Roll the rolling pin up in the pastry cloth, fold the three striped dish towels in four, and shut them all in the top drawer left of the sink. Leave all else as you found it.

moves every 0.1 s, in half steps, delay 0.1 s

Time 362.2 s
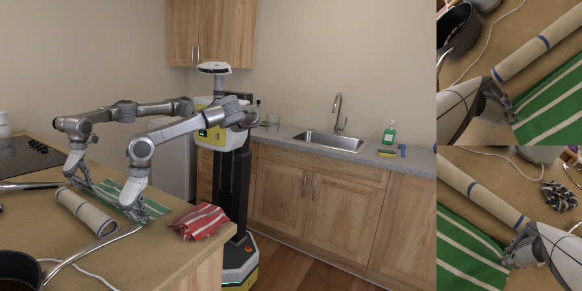C517 R374613487533588534445547431000t517544636i525555636m506554637r489551632e387553574 L442613434529588537554453570000t517457635i526446636m506447636r489448632e512534484

Rt502521493 Lt502482494
Rt502521493 Lt502482494
R503498505t502521493 Lt502482494
R505496507t502521493 Lt502482494
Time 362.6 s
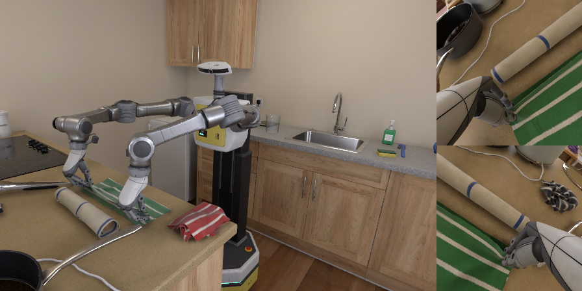C517 R374614487532588534445547431000t517544636i525555636m506554637r489551632e387553574 L442614434529588537554453570000t517457635i526446636m506447636r489448632e512534484

Rt502521493 Lt502482494
Rt502521493 L502496504t502482493
Rt502521493 Lt502482493
Rt502521493 Lt502482493
Rt502520493 Lt502482494
Rt502515495i498494498m500497498r500503500 L502498504t501487495i498507497m500502498r500497500
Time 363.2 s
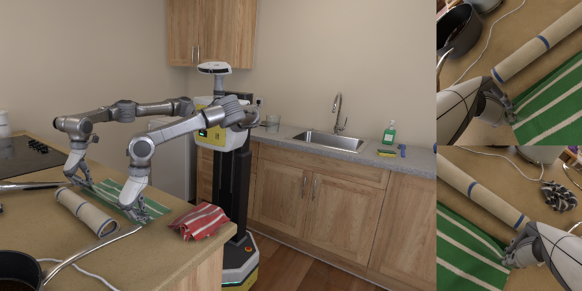C517 R374613487532588534445547431000t517544636i525555636m506554637r489551632e386553574 L442613434529588537554453570000t517457635i526446636m506447636r489448632e512534484

Rt500501497i500505500m500506498r500511501 Lt500499498i499496500m500492499r500489501
Rt498490498i499507498m500512498r500516500 Lt498509499i499492499m500483501r500484500
Rt498488498i500514500m500514499r500511500 Lt498512500i500485501m500486500r500489499
Rt498488499i500514498r500508499 Lt498512500i500487499m500491499r500492499
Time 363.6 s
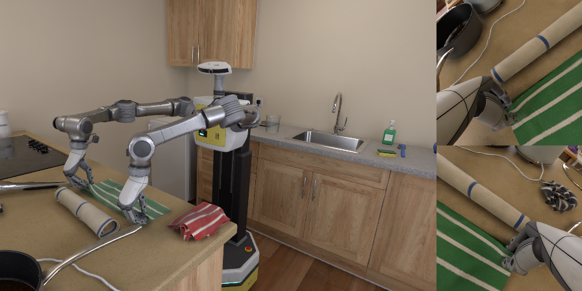C517 R374613487532588534445547431005t517540634i524558636m506563634r488564632e386553574 L442613434529588537554453570007t517461634i525440635m506435636r489435632e512534484

Rt499494500i500509500 Lt499505500i500493500m500497499
Rt500498501i500502500m500501501r500503500
hold
Rt500501500 Li500501500
hold
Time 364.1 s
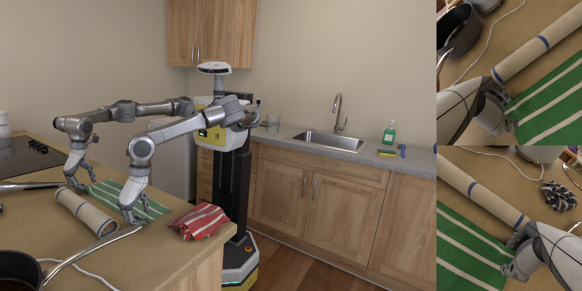C517 R374613487532588534445547431022t515532634i525570635m506570636r488570631e386553574 L442613434529588537554453570022t515469634i525431635m506430635r489430631e512534484

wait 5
L502496504
hold
hold
L502498504
R500496506
R492494506496500502500 L505496497496500502500
R482490508493500505500 L509492487493500505500
R478486510491500508500 L514488481492500506500e506498500
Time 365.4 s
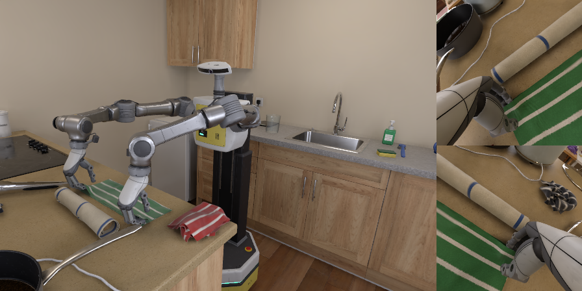C517 R373613487532589533445546430022t515532634i525570635m506569636r488570631e385553575 L442613434529589536555454570022t515469634i525431635m506430635r489430631e513534484

R480480511488500508500 L516488482492500506500
R480474514487500509500 L519482482489500509500
R481470516485500511500 L523476480487500509500
R484464515484500513500 L525468480485500511500
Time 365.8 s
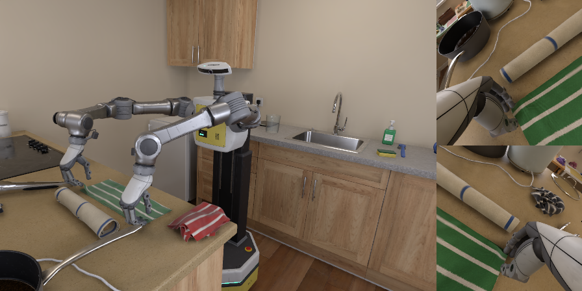C517 R368610489526593526442536427022t515532634i525570635m506569636r488570631e379550582 L444611429524592530557462573022t515469634i525431635m506430635r489430631e518531483

R486456517482500511500 L526462483484500513500
R484452518484500513500 L518460492487506512500
R483454522487502509500 L510464501488516511500
R483458525489504506500 L506468508491524511500
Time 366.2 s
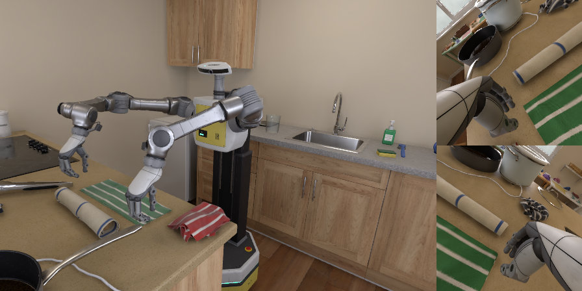C517 R364601491517598514440522423022t515532634i525570635m506569636r488570631e372544592 L449604424516597520561475575022t515469634i525431635m506430635r489430631e528525482

R486458528491506508500 L508470512495526509500e527492499
R488456532491506508500 L510468516495528509500
R490456536491504508500 L510468522492530509500
R492456540492504506500 L511470528492530509500
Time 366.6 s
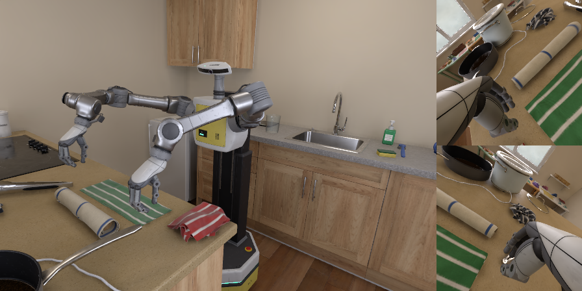C517 R361593496511599506436512424022t515532634i525570635m506569636r488570631e368538601 L450598426512599511576483563022t515469634i525431635m506430635r489430631e537521483

R492456543492504506500 L511472530495530509500
R492456546492504506500 L511474536495530509500
R495456549492506506500 L511476539495528509500
R498470536495504506500 L508482528498518506500
